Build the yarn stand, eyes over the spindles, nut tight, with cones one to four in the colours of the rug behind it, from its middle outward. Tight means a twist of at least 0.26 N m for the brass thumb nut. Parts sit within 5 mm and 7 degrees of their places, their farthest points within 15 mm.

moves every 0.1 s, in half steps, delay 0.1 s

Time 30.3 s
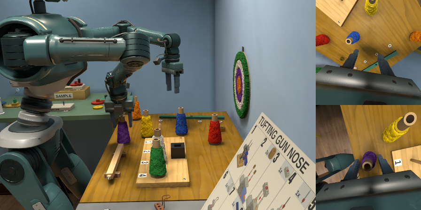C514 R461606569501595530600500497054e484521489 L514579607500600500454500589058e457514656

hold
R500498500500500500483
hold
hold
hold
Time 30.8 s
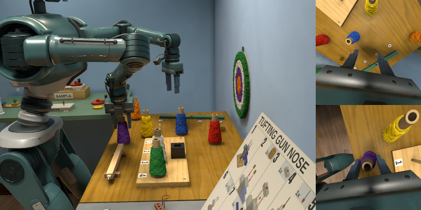C514 R461606569501595531600500497041e484521489 L514579607500600500454500589058e457514656

hold
hold
R505488497500506500495
R511474493500514500500
R519450485498528501500e504466482
R527430476497540503500e502450475 Le502500499
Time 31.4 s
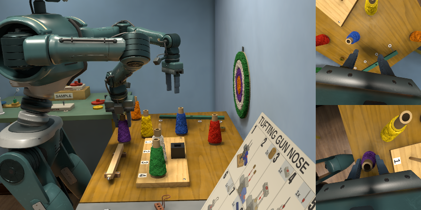C514 R462603568503595530600500492040e484520488 L514579607500600500454500589058e457514656

R533414468495550503500
R536410465494554502500
R541414460494556502500
R548420454496560501500
R559448443498560501500
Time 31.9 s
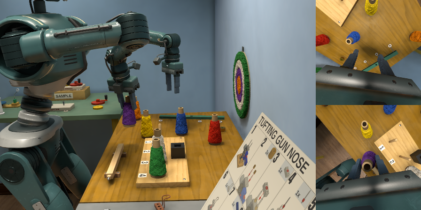C514 R472580559514597522583500445040e483503477 L514579607500600500454500589058e457514656

R571476433499560498500e490474447
R580498427499558498500
R580502429501554496500
R571508433503548495500
R559510443502542493500
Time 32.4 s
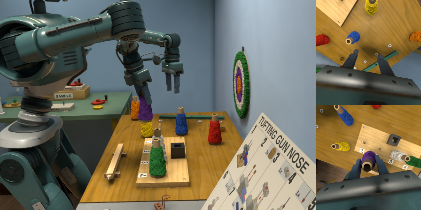C514 R491575541525596512544500410040e481501462 L514579607500600500454500589058e457514656

R540512463501528496500
R522510482501514498500
R509508494
R503508497500502500500
R500506500
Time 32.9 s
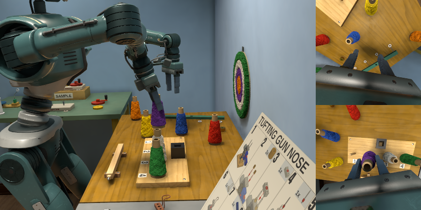C514 R498578534530595508527500404040e480503458 L514579607500600500454500589058e457514656

hold
hold
R500502500
hold
R500500500
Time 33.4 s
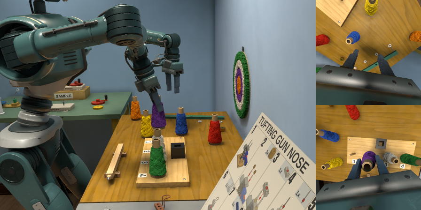C514 R499579534529595508527500404040e480503459 L514579607500600500454500589058e457514656

hold
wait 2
R500508500
R499516498
R498522499
R498522501
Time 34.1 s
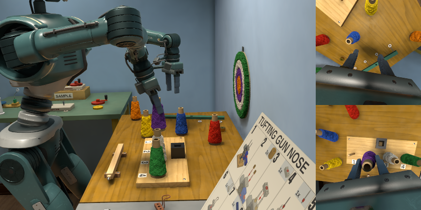C514 R498582534529595508527500404040e481505459 L514579607500600500454500589058e457514656

R500526500
R502532499
R500546500e505520511
R501554502501500498500
R500558500
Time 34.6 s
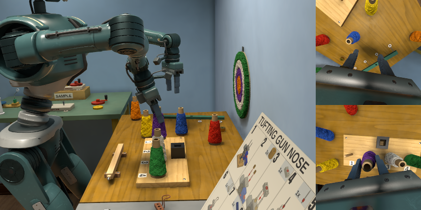C514 R498592534530595508527500404040e482510461 L514579607500600500454500589058e457514656

R500552500500500500500
R498538501
R500522500
R500510500
hold
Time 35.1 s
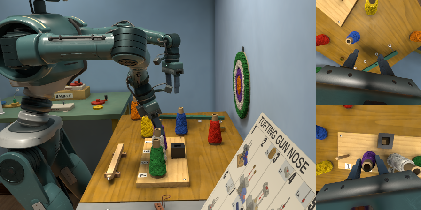C514 R498601534530595508527500404040e482516462 L514579607500600500454500589058e457514656

hold
hold
R500500500500500500518 L492498508500500500504
R500498500 L480498518500502500500
R500488500 L460494536500506500500
R500476500 L444492552500508500500
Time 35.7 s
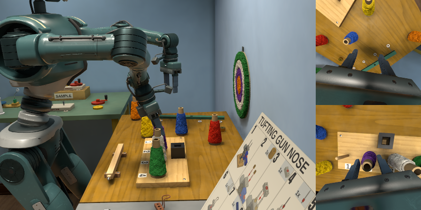C514 R498600534530595508527500404058e482516462 L510578611500600500456500590062e452514659

R500454500 L432492564500508500500
R495436497e494454487 L425496568500510500500
R478438481 L423498568500510500500
R461452461500502500500 L423502570500510500500
R444470445500504500500 L425502568501510502500
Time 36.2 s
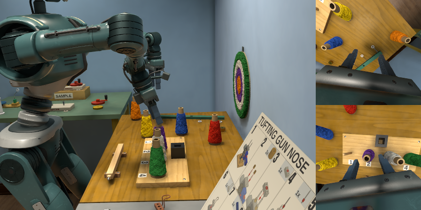C514 R495588531530595508527500404058e481508459 L493577627501600500463501593062e432516668

R436484438500504500500 L425506568501510502500
R436492440498504501500 L427518567500510500500
R444494447498504501500e478490458 L430530564500510500500e401514495
R461498461e484490469 L442538553500508500500
R475500476500502500500 L454538543500506500500
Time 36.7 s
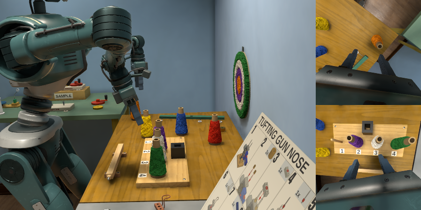C514 R479584516530595507523500403058e474504443 L472583646501600500472501596062e401519670

R489500489 L470530527501504502500
L485520514
L495514505
L499512502500500500500
hold
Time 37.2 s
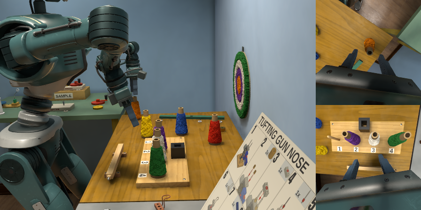C514 R478584514531595507523500403058e474504442 L468589650500600500474500597062e396519670

hold
hold
L501510502500500500492
L501524504
L500540506
L500550506
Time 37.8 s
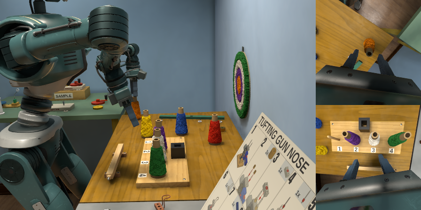C514 R478584514531595507523500403058e474504442 L468592651500600500474500597054e397519670

L500552506
L501548502e517502502
L500538500e513506501
L500528500
L500516500
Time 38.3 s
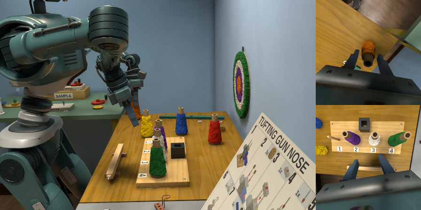C514 R478584514531595507523500403058e474504442 L468604652500600500474500597054e401519670

R500500500
hold
L500500500500500500483
hold
hold
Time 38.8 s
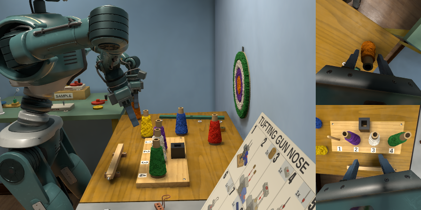C514 R478584514531595507523500403058e474504442 L468606652500600500474500597052e402519671

hold
hold
hold
L500500500500500500495
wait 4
L502488493500504500500
L506474482500508500500
L512452466500516500500
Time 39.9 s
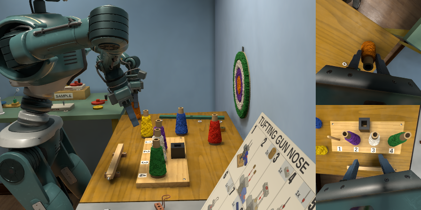C514 R478584514531595507523500403058e474504442 L468604651500600500476500597040e402519671

L516432450500524500500
L519420441500528500500
L521416439500528500500
L521414439500530500500
L520416437500530500500
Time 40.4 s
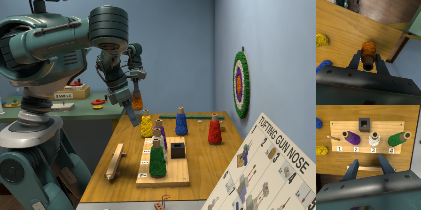C514 R478584514531595507523500403058e474504442 L473585637500600500498500600040e408518671

L521422432500530500500
L524432425500530500500
L529454414500532500500
L532476404500532500500
L533492400500530500500e612476470
